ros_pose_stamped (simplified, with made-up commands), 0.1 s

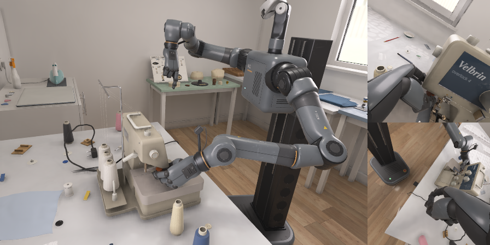R 520 -90 1073, 22 -52 -83, -16 82 -55, 0, tips 35 77 95, 30 110 121, 6 40 65, -13 38 60. L 572 398 861, 55 -66 -51, -65 -73 24, 6, tips 17 -30 123, 25 -60 125, 6 -45 64, -14 -43 57. Base. Camera 605 1051 1312, -14 -91 -38, -99 12 6
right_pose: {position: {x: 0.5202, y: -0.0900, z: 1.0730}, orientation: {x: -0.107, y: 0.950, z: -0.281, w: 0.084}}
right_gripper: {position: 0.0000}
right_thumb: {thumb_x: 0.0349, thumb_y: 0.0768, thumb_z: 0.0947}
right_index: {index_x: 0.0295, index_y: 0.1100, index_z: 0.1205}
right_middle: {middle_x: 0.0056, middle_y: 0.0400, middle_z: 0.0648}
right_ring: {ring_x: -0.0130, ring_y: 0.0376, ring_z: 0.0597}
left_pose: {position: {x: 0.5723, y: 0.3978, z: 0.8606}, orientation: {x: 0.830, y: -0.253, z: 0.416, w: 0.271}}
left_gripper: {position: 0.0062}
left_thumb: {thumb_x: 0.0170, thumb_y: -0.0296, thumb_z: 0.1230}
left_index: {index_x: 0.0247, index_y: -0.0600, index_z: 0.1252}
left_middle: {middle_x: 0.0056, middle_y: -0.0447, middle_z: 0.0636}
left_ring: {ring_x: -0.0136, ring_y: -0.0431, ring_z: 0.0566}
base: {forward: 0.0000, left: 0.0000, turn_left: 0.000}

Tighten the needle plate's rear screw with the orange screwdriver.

right_pose: {position: {x: 0.5205, y: -0.0895, z: 1.0727}, orientation: {x: -0.107, y: 0.950, z: -0.282, w: 0.083}}
right_thumb: {thumb_x: 0.0349, thumb_y: 0.0767, thumb_z: 0.0943}
right_index: {index_x: 0.0294, index_y: 0.1096, index_z: 0.1206}
right_middle: {middle_x: 0.0056, middle_y: 0.0400, middle_z: 0.0647}
right_ring: {ring_x: -0.0128, ring_y: 0.0377, ring_z: 0.0596}
left_pose: {position: {x: 0.5742, y: 0.3986, z: 0.8584}, orientation: {x: 0.807, y: -0.321, z: 0.390, w: 0.307}}
left_gripper: {position: 0.0000}
left_thumb: {thumb_x: 0.0226, thumb_y: -0.0529, thumb_z: 0.1145}
left_index: {index_x: 0.0226, index_y: -0.0366, index_z: 0.1149}
left_ring: {ring_x: -0.0135, ring_y: -0.0432, ring_z: 0.0566}
